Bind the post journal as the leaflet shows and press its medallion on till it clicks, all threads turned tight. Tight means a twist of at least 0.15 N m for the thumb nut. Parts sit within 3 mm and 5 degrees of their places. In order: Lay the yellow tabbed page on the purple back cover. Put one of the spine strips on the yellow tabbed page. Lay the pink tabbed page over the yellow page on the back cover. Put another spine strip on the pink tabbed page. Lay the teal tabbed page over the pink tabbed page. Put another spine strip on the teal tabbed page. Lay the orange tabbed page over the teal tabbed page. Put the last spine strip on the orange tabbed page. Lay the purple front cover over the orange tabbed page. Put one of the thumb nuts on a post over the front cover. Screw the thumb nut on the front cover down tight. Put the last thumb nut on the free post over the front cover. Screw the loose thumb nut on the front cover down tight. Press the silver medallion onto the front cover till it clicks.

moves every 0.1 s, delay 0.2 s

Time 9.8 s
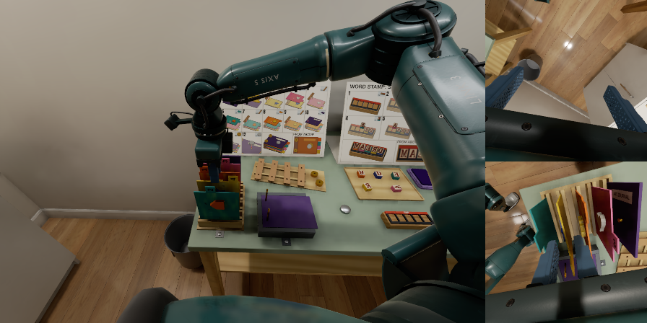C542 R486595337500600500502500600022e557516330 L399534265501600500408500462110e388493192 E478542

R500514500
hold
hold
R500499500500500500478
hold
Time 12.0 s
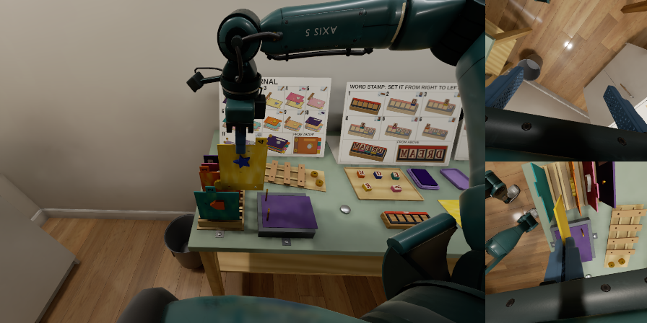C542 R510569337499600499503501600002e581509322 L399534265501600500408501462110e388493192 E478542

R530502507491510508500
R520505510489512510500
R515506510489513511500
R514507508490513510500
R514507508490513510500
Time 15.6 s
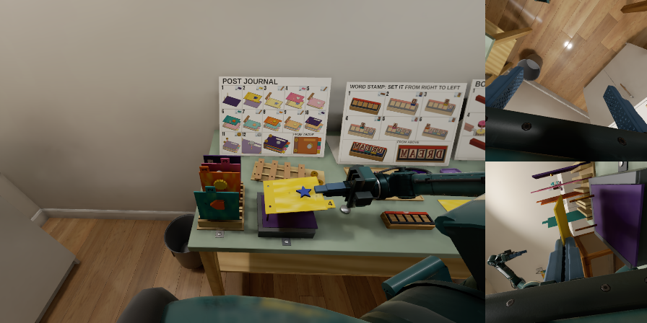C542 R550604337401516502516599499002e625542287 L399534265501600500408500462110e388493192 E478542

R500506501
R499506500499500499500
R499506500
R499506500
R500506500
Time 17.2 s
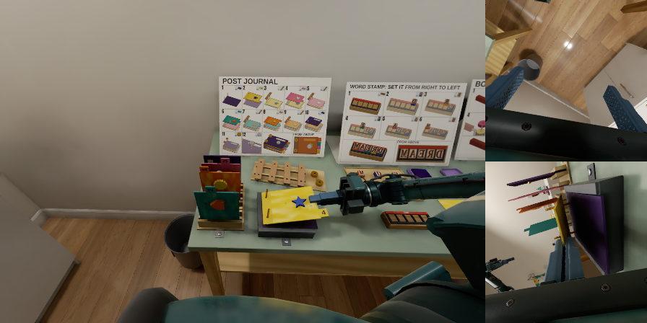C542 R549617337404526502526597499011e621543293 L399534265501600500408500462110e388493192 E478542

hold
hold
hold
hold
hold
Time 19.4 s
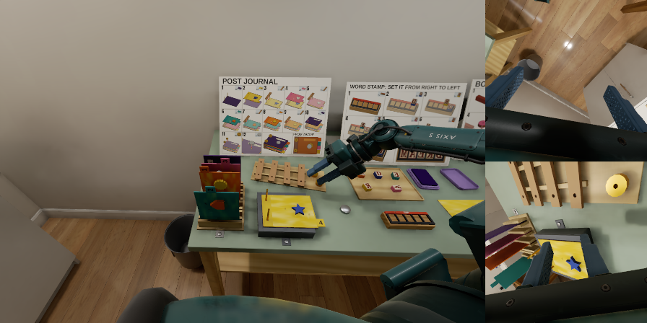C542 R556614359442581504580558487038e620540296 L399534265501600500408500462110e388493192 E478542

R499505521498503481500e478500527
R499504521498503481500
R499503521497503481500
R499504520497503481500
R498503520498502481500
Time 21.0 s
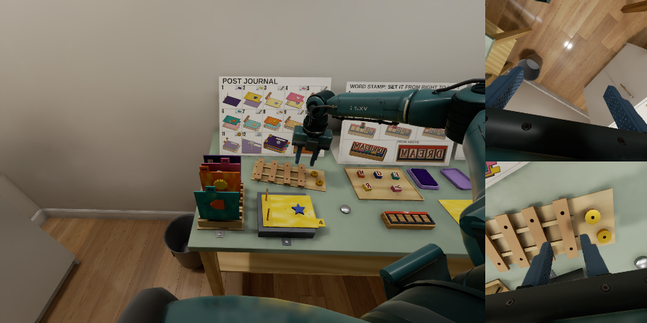C542 R555624377500600500597500478038e595540321 L399534265501600500408500462110e388492192 E478542

R499515500
R500505500
hold
hold
R500500500500500500462
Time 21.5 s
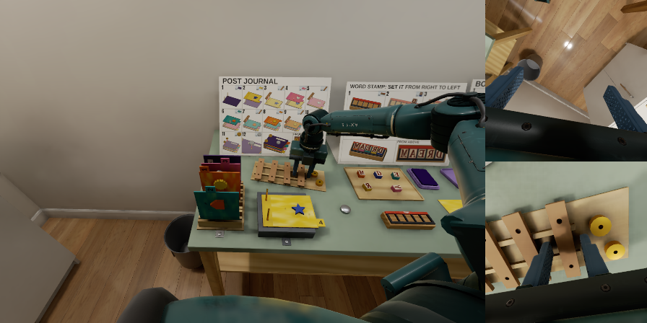C542 R554631377500600500597500478038e594543322 L399534265501600500408500462110e388492192 E478542

hold
hold
hold
hold
hold
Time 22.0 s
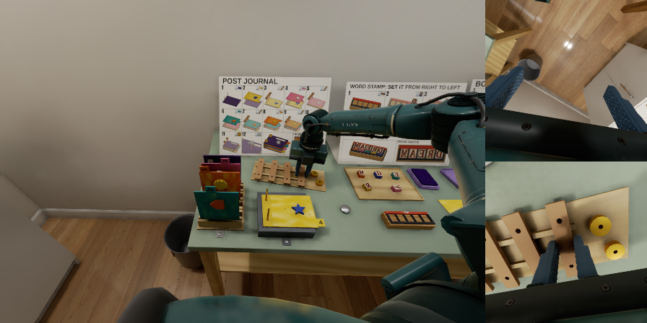C542 R555631377500600500597500478021e594543322 L399534265501600500408500462110e388492192 E478542

hold
R498485495
R495470489500498500500
R489465477500496500500
R484471464500495500500
R480477458500494500500
R479480455499493500500
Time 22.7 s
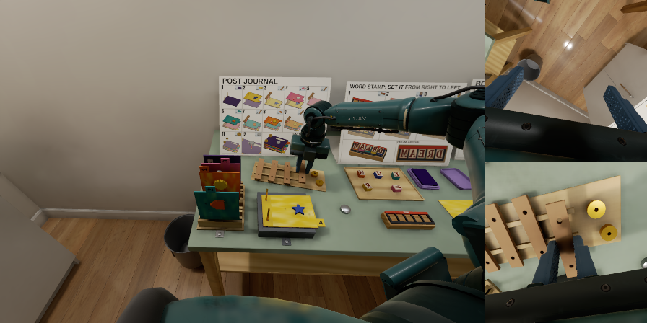C542 R551620370500600500598500481021e600538317 L399534265501600500408500462110e388492192 E478542

R478482454499493499500e508492493
R478483454499493499500e504491496
R478484455499494500500
R480486459499494500500
R487492473500496500500
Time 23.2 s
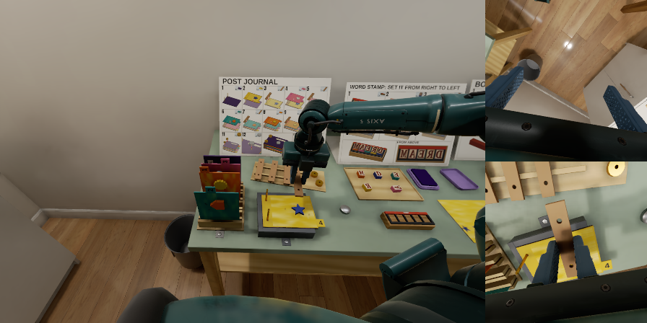C542 R540610347501600500600500493021e605534313 L399535265501600500408500462110e388493192 E478542

R494496488
R498499497
hold
hold
R479503499
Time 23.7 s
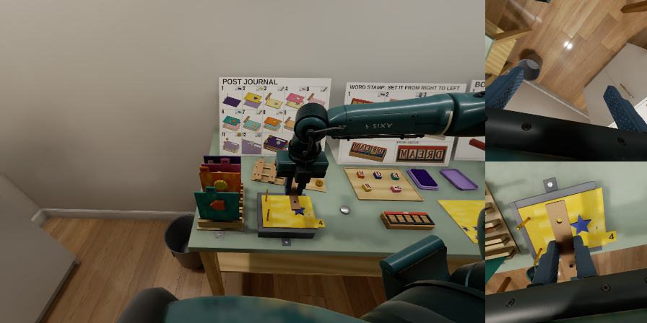C542 R536607337500600500600500498021e605534313 L399535265501600500408500462110e388493192 E478542

R460505498
R458508498
R470510499e473499517
R484508499
hold
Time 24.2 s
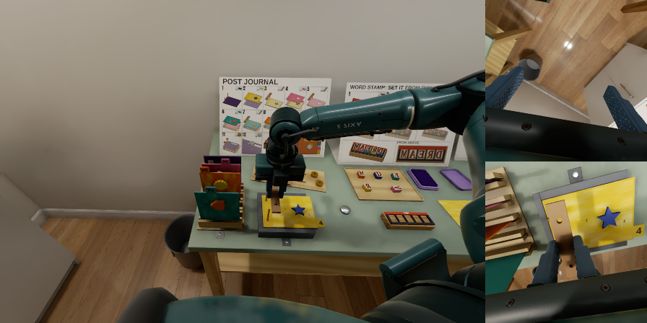C542 R520610336501600500600499498021e592533323 L399534265501600500408500462110e388492192 E478542

hold
hold
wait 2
R500501500
R500503500
R500504500
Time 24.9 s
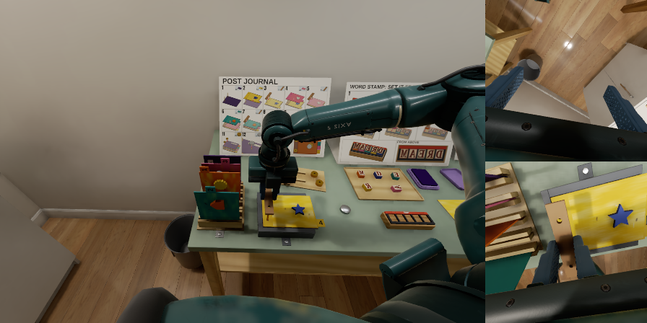C542 R520611336500600500600500498021e590533323 L399534265501600500408500462110e388493192 E478542

R500505500
R500506500
hold
hold
hold
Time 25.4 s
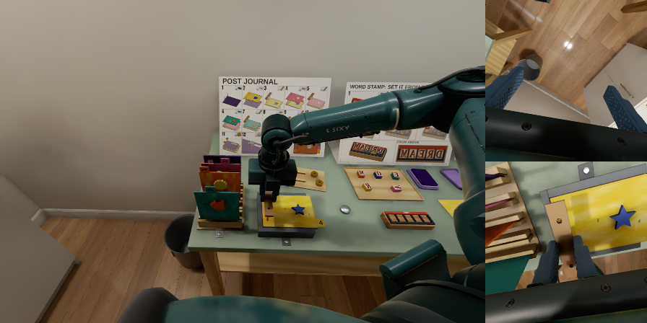C542 R520613336500600500600500498021e590534324 L399534265501600500408500462110e388493192 E478542

R500507500
R500515500
R500519500
R500520500
R500519501
R500517500500500500510
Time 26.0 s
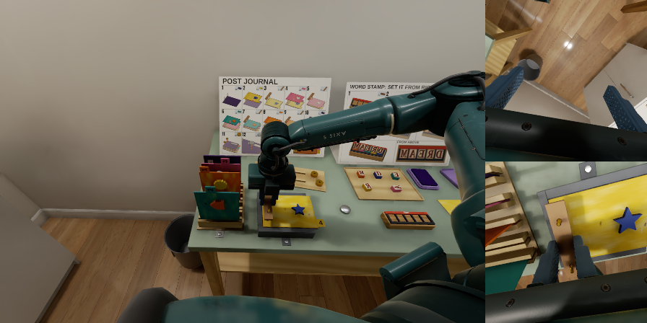C542 R520619336501600500600499498021e589537325 L399534265501600500408500462110e388493192 E478542

R500510500500500500508
hold
hold
hold
hold
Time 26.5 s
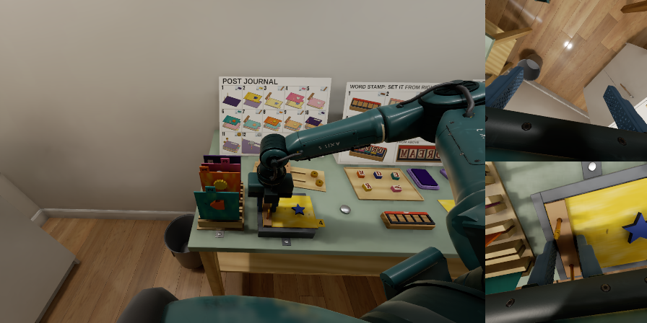C542 R520625336501600500600499498029e588540325 L399534265501600500408500462110e388493192 E478542

R500477500
R499454500500499500493e509479495
R495443502500493500500e506474496
R491446505500487500500e497476499
R487448507500483500500
R485451507500481500500
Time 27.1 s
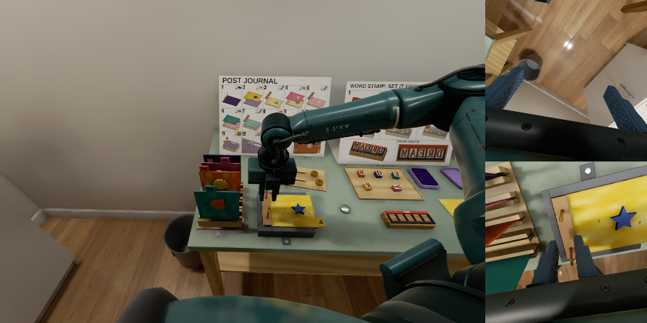C542 R518604337500600501600500507022e590530324 L399534265501600500408500462110e388492192 E478542

R485459507500480499500
R485466508500479499500
R485475509499480500500
R485481509500480500500
R486488508500480500500
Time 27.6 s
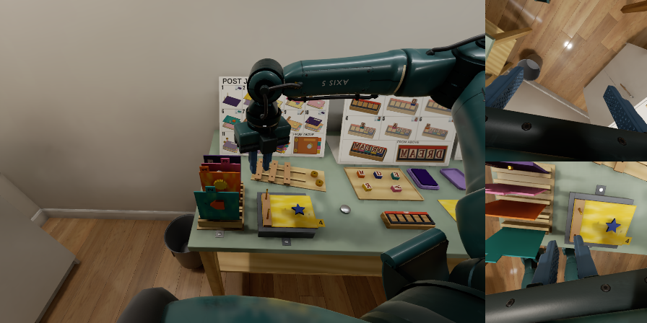C542 R511585341500600501592499538022e583523325 L399534265501600500408500462110e388492192 E478542

R485492508500480500500
R485496508500480500500
R485498508500480500500
R485501508500480500500
R485503508500481500500
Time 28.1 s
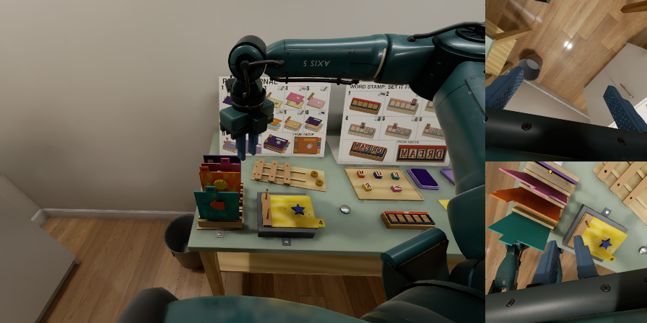C542 R502580346500600500570500571022e576522328 L399534265501600500408500462110e388492192 E478542

R485504509500480500500e484500504
R485504509501480500500
R485505508501480500500
R486506508500481500500
R485506508500480500500
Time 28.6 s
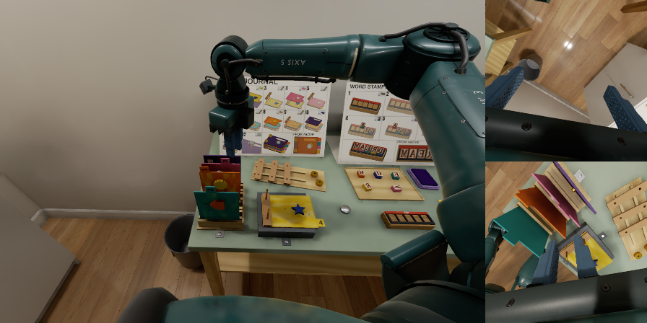C542 R495581350500600500544500590022e567523330 L399534265501600500408500462110e388492192 E478542

R485506508500480500500
R485506508500481500500
R487505507500483500500
R491503505500488501500
hold
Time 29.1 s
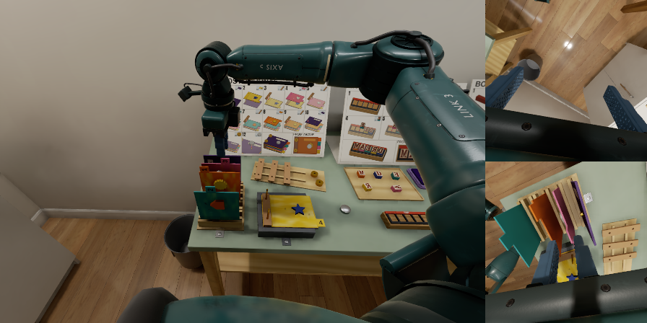C542 R487585354500600500507500600022e559526332 L399534265501600500408500462110e388492192 E478542

R500500500501499500500
R500500500
R500500500500500500500
hold
R500502500
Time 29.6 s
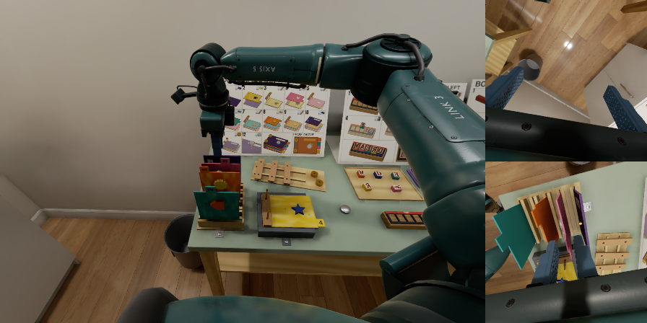C542 R486585355500600500502500600022e558526332 L399534265501600500408500462110e388492192 E478542

R499510500
R498519501
R498524501
R499523500
R500522500
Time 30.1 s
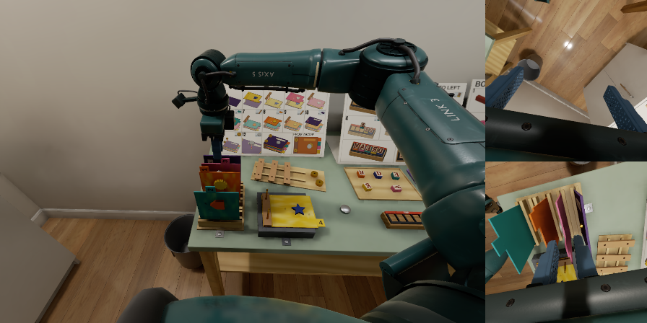C542 R485590355500600500502500600022e557529332 L399534265501600500408500462110e388493192 E478542

R500521500
R500514500
R500505500
hold
R500499500500500500478
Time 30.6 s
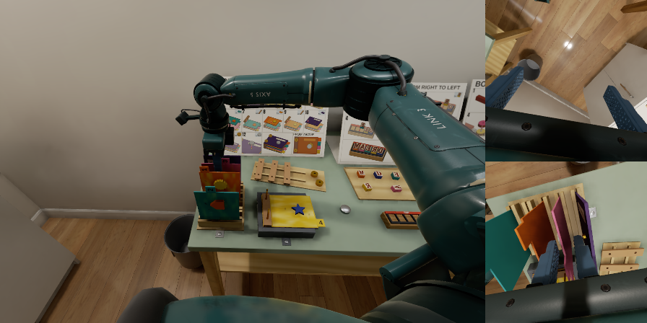C542 R485600355500600500502500600022e557533333 L399534265501600500408500462110e388493192 E478542

hold
hold
hold
hold
hold
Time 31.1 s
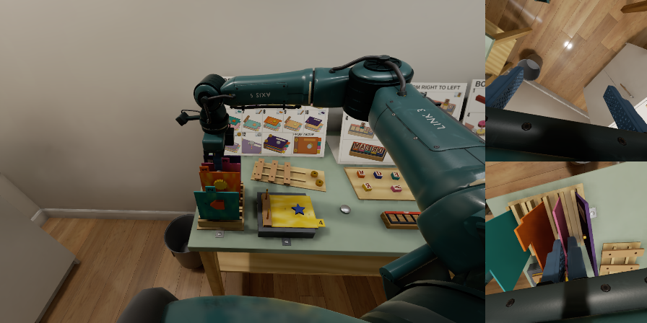C542 R485600355500600500502500600002e557533333 L399534265501600500408500462110e388493192 E478542

hold
hold
R500485500
R500468500
R500453500e502475497
R502448500500500500500
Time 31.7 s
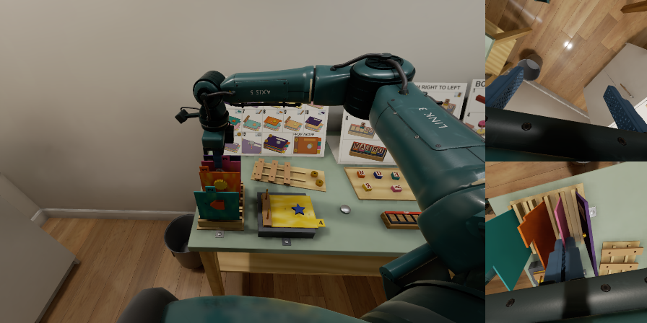C542 R485591355500600500502500600002e557530332 L399534265501600500408500462110e388492192 E478542

R513450499
R526458499
R541472499
R550485498
R555492499499501501500
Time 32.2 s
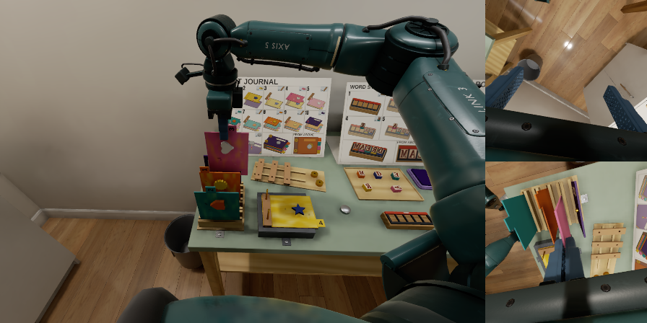C542 R498571354499600500502500600002e567520330 L399534265501600500408501462110e388493192 E478542

R553494499498503502500
R543497501494506505500
R529502502491510508500
R519505504489512510500
R515506504490513511500
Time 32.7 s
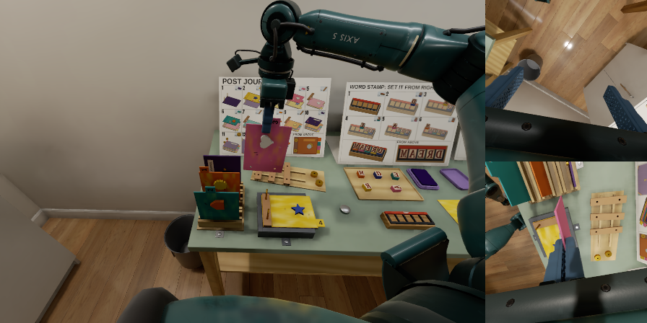C542 R520569355490599491512510599002e589524323 L399534265501600500408501462110e388493192 E478542

R514507503490512511500
R514507502490512510500
R514508501489512510500
R514509500489513511500
R514510500490513511500
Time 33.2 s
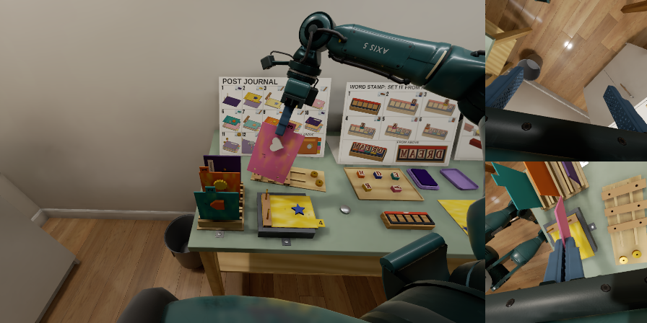C542 R527573356468592478530532590002e599530318 L399534265501600500408501462110e388493192 E478542

R514510499490512511500
R514511498490512511500
R514511497490512511500
R513512496490512511500
R513512495490512511500
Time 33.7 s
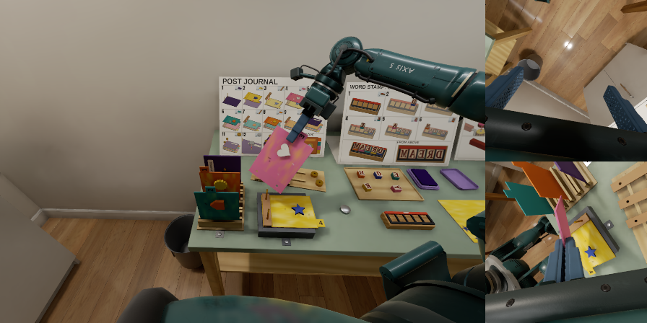C542 R533578355447580472539552576002e608536311 L399534265501600500408500462110e388493192 E478542

R513513494489512510500
R513514493489512510500
R512514493490513511500
R511514492490513511500
R511514491490512511500
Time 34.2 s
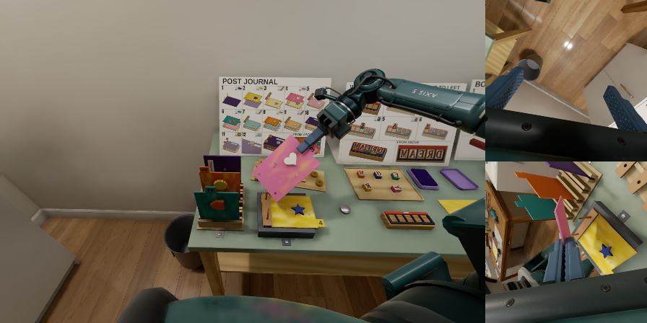C542 R541586352425561474542574552002e616540301 L399534265501600500408500462110e388493192 E478542

R510515490490512511500
R509515489490512511500
R509515488489512511500
R508515487489512511500
R507516486490512511500
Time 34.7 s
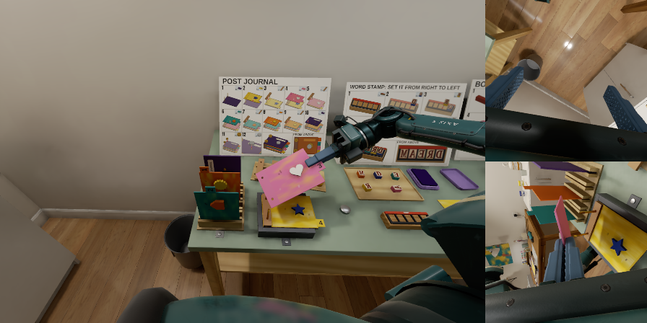C542 R545592347411542481536588530002e622541293 L399534265501600500408500462110e388493192 E478542

R506515486490512511500
R506515485490512511500
R506515485490512511500
R505514486490512510500
R503512491494508506500
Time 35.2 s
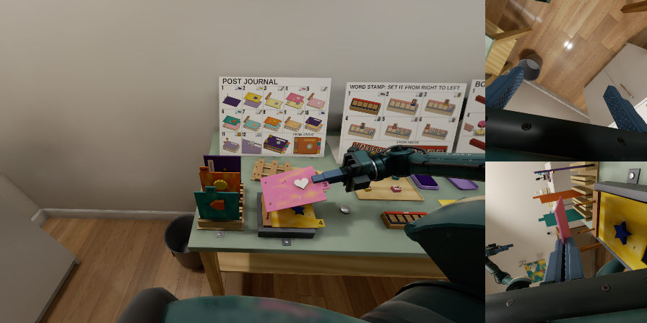C542 R549601339402520498520598504002e624541287 L399534265501600500408500462110e388493192 E478542

R501510497
R499506500
R500503500
hold
hold
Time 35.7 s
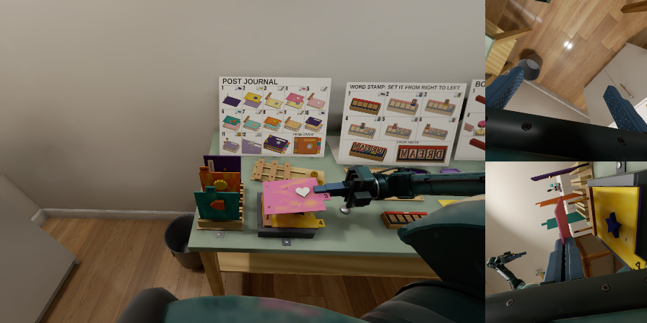C542 R549605337401516503516599500002e624542287 L399534265501600500408500462110e388493192 E478542

hold
R500501501
R500503501
R500505502
R500506501499501501500
R500506501
R500506500500500500500
